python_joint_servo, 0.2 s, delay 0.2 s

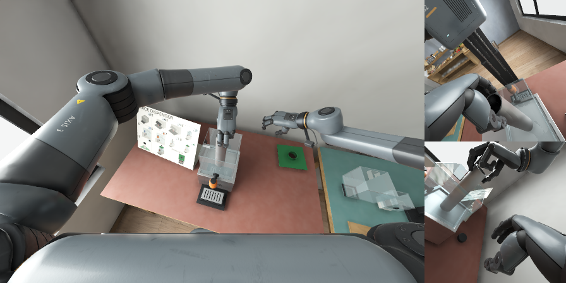R joints 41 87 -74 100 -23 19 77, 557 -272 320, 31 7 -95, 47 86 21, 44, tips 16 16 124, 26 77 125, 6 77 125, -13 40 66. L joints 85 22 -80 73 123 -97 -114, 479 -40 359, -1 0 -100, 100 -1 -1, 42, tips 17 -16 124, 26 -75 125, 6 -74 125, -14 -43 56. Torso joints 837. Base. Head 0 55. Camera 123 -1 841, 57 0 -82, 0 -100 0
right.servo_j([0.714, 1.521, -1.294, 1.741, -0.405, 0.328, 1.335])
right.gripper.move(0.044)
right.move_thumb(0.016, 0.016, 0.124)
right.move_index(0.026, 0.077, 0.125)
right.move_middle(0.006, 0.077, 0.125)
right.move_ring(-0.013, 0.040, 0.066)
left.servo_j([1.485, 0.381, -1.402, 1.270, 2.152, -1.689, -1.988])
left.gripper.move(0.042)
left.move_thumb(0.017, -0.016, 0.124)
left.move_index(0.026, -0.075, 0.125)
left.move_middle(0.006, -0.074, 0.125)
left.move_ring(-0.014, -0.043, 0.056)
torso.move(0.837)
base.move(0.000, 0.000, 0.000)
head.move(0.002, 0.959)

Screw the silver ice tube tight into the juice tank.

right.servo_j([0.713, 1.519, -1.293, 1.739, -0.403, 0.329, 1.334])
right.move_ring(-0.013, 0.041, 0.066)
left.servo_j([1.493, 0.361, -1.405, 1.254, 2.134, -1.715, -2.022])
left.gripper.move(0.028)
left.move_thumb(0.018, -0.031, 0.122)
left.move_index(0.025, -0.066, 0.123)
left.move_middle(0.006, -0.067, 0.123)
left.move_ring(-0.013, -0.042, 0.057)
base.move(0.000, 0.000, -0.001)
